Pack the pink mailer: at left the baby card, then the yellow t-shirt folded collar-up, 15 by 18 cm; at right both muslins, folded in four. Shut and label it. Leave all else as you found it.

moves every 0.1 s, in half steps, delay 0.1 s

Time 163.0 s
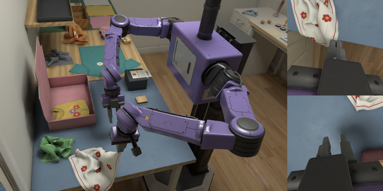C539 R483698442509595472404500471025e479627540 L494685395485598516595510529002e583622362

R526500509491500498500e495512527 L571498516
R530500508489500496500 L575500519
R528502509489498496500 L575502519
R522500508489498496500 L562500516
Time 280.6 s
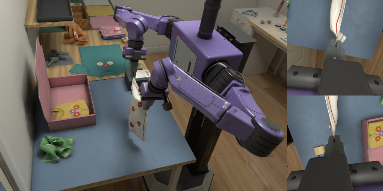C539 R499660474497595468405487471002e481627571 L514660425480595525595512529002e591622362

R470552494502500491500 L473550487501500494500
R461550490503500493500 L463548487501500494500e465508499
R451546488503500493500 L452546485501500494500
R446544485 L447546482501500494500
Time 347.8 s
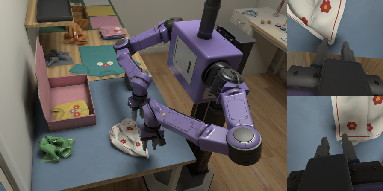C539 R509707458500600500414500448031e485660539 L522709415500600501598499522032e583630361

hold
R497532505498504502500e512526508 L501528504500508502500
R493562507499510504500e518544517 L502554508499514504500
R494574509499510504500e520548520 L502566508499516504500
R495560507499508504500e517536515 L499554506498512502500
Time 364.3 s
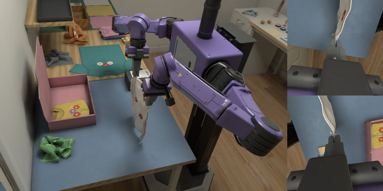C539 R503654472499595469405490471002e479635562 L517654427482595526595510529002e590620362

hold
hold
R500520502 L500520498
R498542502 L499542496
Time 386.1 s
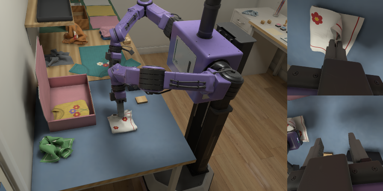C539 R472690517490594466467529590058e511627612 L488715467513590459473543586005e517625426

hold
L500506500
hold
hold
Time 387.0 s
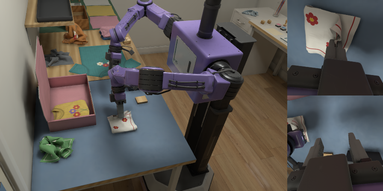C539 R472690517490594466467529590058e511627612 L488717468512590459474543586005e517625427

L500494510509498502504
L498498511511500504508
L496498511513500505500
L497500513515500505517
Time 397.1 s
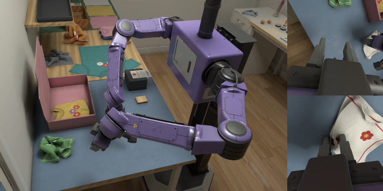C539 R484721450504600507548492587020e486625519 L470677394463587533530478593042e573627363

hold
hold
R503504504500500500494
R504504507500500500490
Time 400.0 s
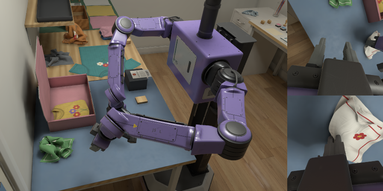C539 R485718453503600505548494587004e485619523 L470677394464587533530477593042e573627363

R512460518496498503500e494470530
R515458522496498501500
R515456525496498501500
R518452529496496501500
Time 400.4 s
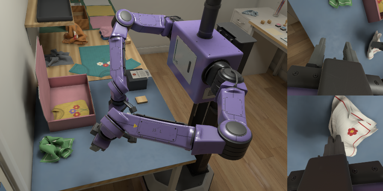C539 R487710456502600503548497588004e484613528 L470677394463587533530477593042e573627363

R519450531496496503500
R516450529496494503500
R512448530498492500500e502466540
R506446531500490500500e501470545
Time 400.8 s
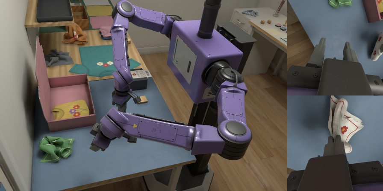C539 R490701461500600500545500589004e484605536 L470677394463587533530477593042e573627363

R503442534500488502500e505470544
R501440535503484505500e508466541
R501442535503482505500
R500450529503482505500
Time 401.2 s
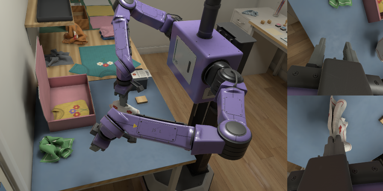C539 R491691467498600500537501593004e486599544 L470677394464587533530477593042e573627363

R498464521503486504500
R498480511
R499492504
hold
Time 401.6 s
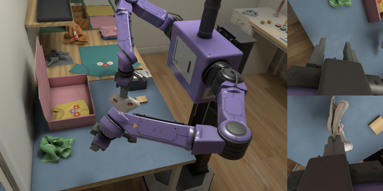C539 R491685471496600501530500595004e487597547 L470677394463587533530478593042e573627363

hold
hold
hold
hold
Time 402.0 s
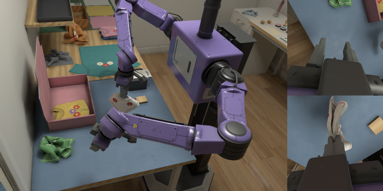C539 R490685471496600501530500595004e487597547 L470677394463587533530478593042e573627363

hold
hold
hold
hold
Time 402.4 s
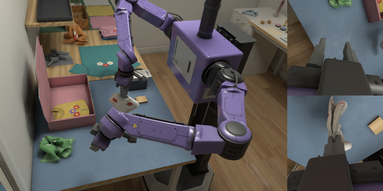C539 R490685471496600501530500595004e487597547 L470677394463587533530478593042e573627363

hold
R498498502500496502500
R495494503500492502500
R491488506500486502500
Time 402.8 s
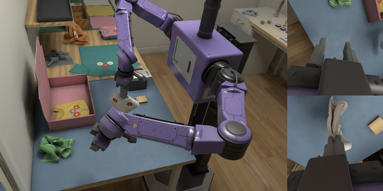C539 R490685471495600502529500596004e487596547 L470677394463587533530478593042e573627363

R487484509500482502500
R482478512501476504500e497504523
R478476515501470506500
R477472517501466506500
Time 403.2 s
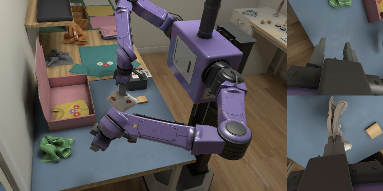C539 R488682472493600501517500598004e486597551 L470677394463587533530477593042e573627363

R473470518501462506500
R471468518501458506500
R469470519501456506500e497512537
R468470521501456506500e496516540
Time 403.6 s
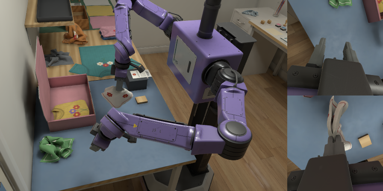C539 R483676475490599499493500600004e487597557 L470677394463587533530477593042e573627363

R468472521501456506500e497516535
R468472521503454505500e499512535
R467476519503454505500e498514531
R467480519503456505500e498518529
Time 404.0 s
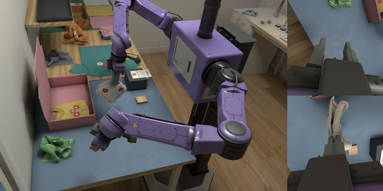C539 R477671479487599497466498594004e486600564 L470677394463587533530478593042e573627363

R467486517503460505500
R469492517505462505500
R470494514505464503500
R468496515505466503500
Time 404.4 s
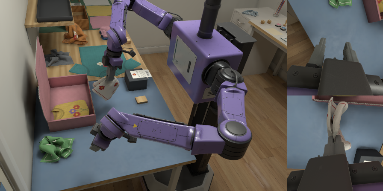C539 R471669482485599496443495582004e486603568 L470677394464587533530478593042e573627363

R468496515505466503500
R466496515505466505500e497520515
R464496515505466505500e497520515
R464498515507466505500e497520513
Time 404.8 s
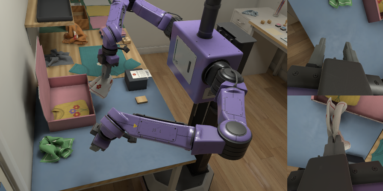C539 R466668485484599495427491568004e485606571 L470677394463587533530478593042e573627363

R462498516507466505500e496518511
R462498514507466505500
R462496514505466505500
R462498514507466505500
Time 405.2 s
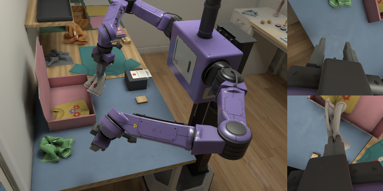C539 R459668488482598496415487550004e485609572 L470677394463587533530478593042e573627363

R464498513506468507500
R475498509505478505500
hold
hold
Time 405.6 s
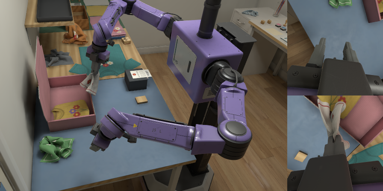C539 R453667490480598496408483535004e485610574 L470677394464587533530478593042e573627363

R500500500500498500500
hold
hold
hold
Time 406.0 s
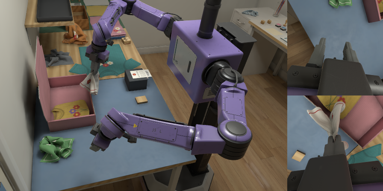C539 R453667490480598496407482533004e485611574 L470677394463587533530478593042e573627363

hold
hold
hold
R486498503502488502500
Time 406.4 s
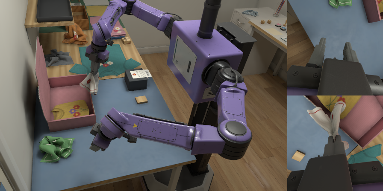C539 R453667490480598496407482533004e485611574 L470677394463587533530478593042e573627363

R471498508505476503500
R462498512505468505500e497520505
R460500512505466505500
R459500510506466507500
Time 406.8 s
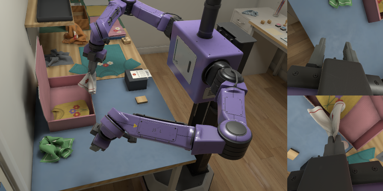C539 R448667491479598495404480520004e484613574 L470677394463587533530478593042e573627363

R459498510506466507500
R461498510506466507500
R461498508506466507500
R461500508504466507500
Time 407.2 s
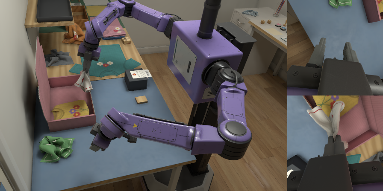C539 R441667493476597494403476498004e484615575 L470677394463587533530478593042e573627363

R460504506503464505500e497524505
R460504506502464508500
R460506506502464508500
R458506506500464508500
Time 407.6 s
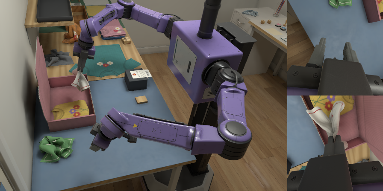C539 R434668494474596490407473476004e484619576 L470677394463587533530478593042e573627363

R458508505500462508500
R458510505500462508500
R460512502499462506500
R462514502497464507500e496528499
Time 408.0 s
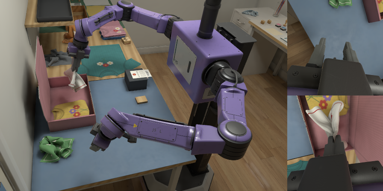C539 R426669495473595484416469456004e483623576 L470677394463587533530478593042e573627363

R462514502497464507500
R464518501497466507500
R464518501497468507500
R465518499497468505500
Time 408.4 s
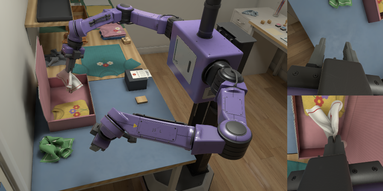C539 R419672495474594477429465439004e483627576 L470677394463587533530478593042e573627363

R467520499497470505500
R467530499498470502500
R467540497498472502500
R469554496498472502500e493534477
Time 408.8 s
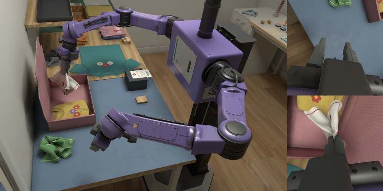C539 R413676495477593471442463427004e482631573 L470677394463587533530478593042e573627363

R469560496496474503500e496538478
R475558497496478503500e496534480
R481544498498484502500e496526480
R491526498
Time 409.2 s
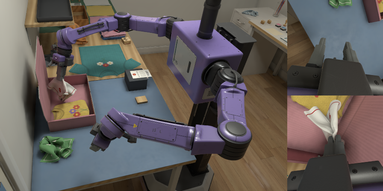C539 R408687494481592466454461420004e481637569 L470677394463587533530478593042e573627363

hold
R500502500
hold
hold
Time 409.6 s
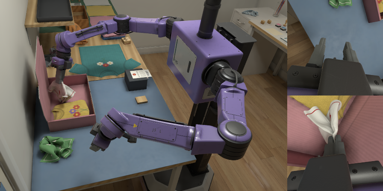C539 R407689494482592466456461419004e481637568 L470677394464587533530478593042e573627363

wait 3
R498498492
R499496484498498500500
R497494476
R499494474496500501500
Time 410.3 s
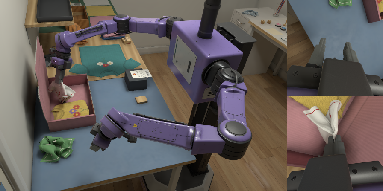C539 R407689493482592465457461419004e480637566 L470677394463587533530478593042e573627363

R498496480496500503500
R500504492496500503500
R506516511495500503500
R512530528
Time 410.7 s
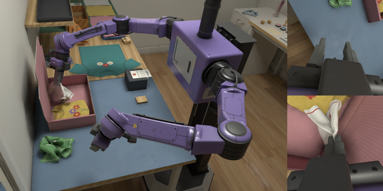C539 R407688489481591463457459420004e480638566 L470677394463587533530478593042e573627363

R515538536
R515538536498500500500
R515538534
R515536534502500500500
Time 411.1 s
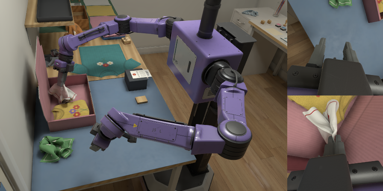C539 R409695495480590462457457421004e483640574 L470677394463587533530478593042e573627363

R515536534504498497500
R517536533505498497500e510516520
R515536534505500497500
R517536533507500496500
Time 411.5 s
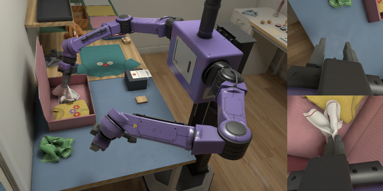C539 R412701501481591464457459419004e485643578 L470677394463587533530478593042e573627363

R515534534507500496500
R517536535509500496500
R518540539511500494500
R521542545515500493500
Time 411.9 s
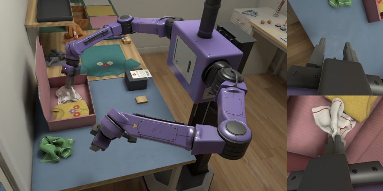C539 R415708507483593468456464418004e486643581 L470677394463587533530478593042e573627363

R522542547516500491500
R521540543518500490500
R517532535516500491500
R511522526513500493500
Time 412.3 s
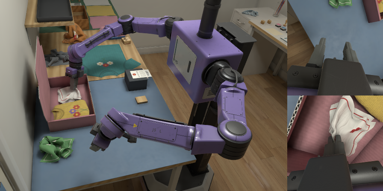C539 R419715515488597478454475415004e487644582 L470677394463587533530478593042e573627363

R507512515507500496500
hold
hold
hold
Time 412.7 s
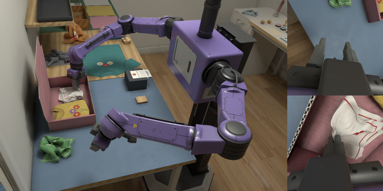C539 R420718518491598482454480414004e487644582 L470677394463587533530478593042e573627363

R500500502502500500490
R501502504
R501504506504500497500
R504504507504500497508
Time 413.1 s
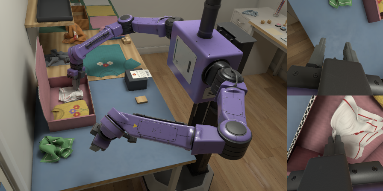C539 R420718518491598483454480414004e486644582 L470677394463587533530478593042e573627363

R504502507
R504502507504500499510e500506500
R504500507504500499505
R504500507505500497503
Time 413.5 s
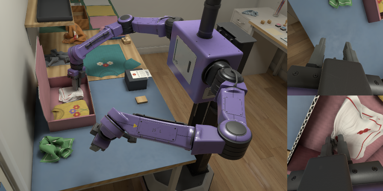C539 R421718520492599485453483413014e487644582 L470677394464587533530478593042e573627363

R504498507
R504498507505500497510
R504498507
R504498507505500497508
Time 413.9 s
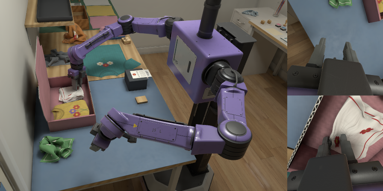C539 R421718521494599488453486413026e486644581 L470677394463587533530478593042e573627363

R504500507
R505500505504500497505
R505500505
R503498505502500500500
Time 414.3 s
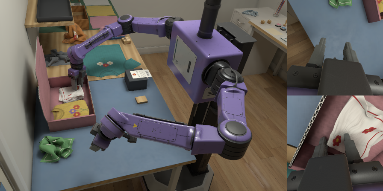C539 R422718522495599490453489412039e486643581 L470677394463587533530478593042e573627363

R503496505502500500500
R503492504
R501484504
R500474502500502500500
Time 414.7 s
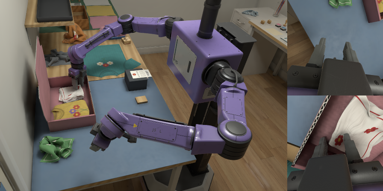C539 R423717523495599491453490412039e486643582 L470677394463587533530478593042e573627363

R500462502
R500454502500504500500
R500452502500504500500
R500450502500506500500e502486508
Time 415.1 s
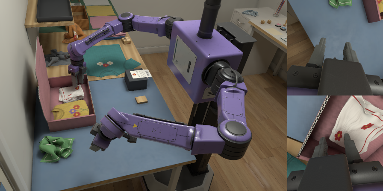C539 R423710523495599491451490413039e487639584 L470677394463587533530478593042e573627363

R502454502500506500500
R502458500500508500500
R504462497498514500500
R507462493496520503500
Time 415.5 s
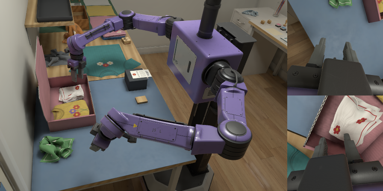C539 R423702524494599491448489415039e487637585 L470677394463587533530478593042e573627363

R508460490495528505500
R510460488493534507500
R509458486492540510500
R511460483490542510500e512492520
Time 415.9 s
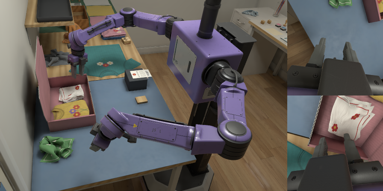C539 R424695522489599489434485426039e489633588 L470677394464587533530478593042e573627363

R511462483490542510500e509494516
R511466483490540510500e509490516
R509470484492536510500e506488509
R507474486494532509500
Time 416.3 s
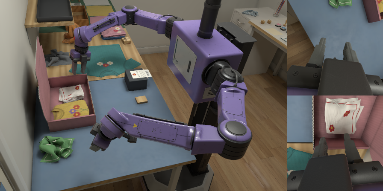C539 R426689519479597487419476447039e490632591 L470678394464587533530478593042e573627363

R506482491495524507500
R505488493495516505500
hold
R502496498498504500500
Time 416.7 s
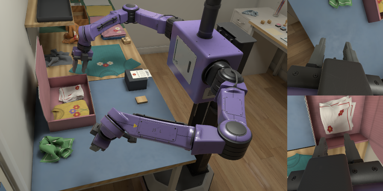C539 R427685517473596488413470460039e491631592 L470677394463587533530478593042e573627363

R500500500
hold
hold
R504498499500500498500 L495502507500498500500
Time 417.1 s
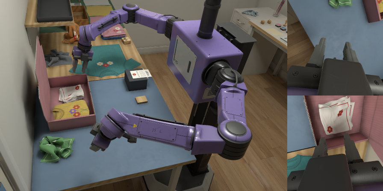C539 R427685517473595487413470461039e491631592 L470677394463587533530478593042e573627363

R510496498 L491504514498496498497
R519492492499502494500 L479510527496492499500
R527490490498502492500 L471514537493490497500
R536488487496504489500 L461520549491486496500
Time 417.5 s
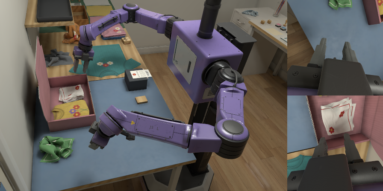C539 R430684516476596487412472462039e491630592 L467679398463588530526479594039e569626364

R542486483496504489497 L456524556489484496500
R547486480495506487500 L451528561489480496500
R551486479495504487500 L448530564489480496500e425496534
R554488477493504485500 L447532562487480495497
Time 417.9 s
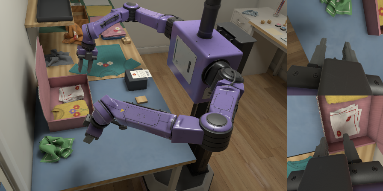C539 R438682512482597485409478465036e491628592 L459684408463591519515485598039e557624369

R556490474493504485500e500500500 L447532562487482495500
R556494474495504487500 L450532555489482494500
R558498474495504487497 L453534550489484496500
R563502471494502489500 L454538544491486496500
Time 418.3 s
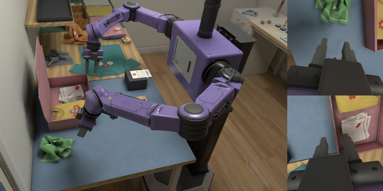C539 R448680508490598482406484468035e492628593 L449690418465593509503492600036e543623378

R570506465493502487500 L454546544489486494500
R577512460493502487500 L450552543488486492497e431520573
R581516457495502487500 L450556543488486492500e433532579
R579518457493500487500 L451556539491486494500
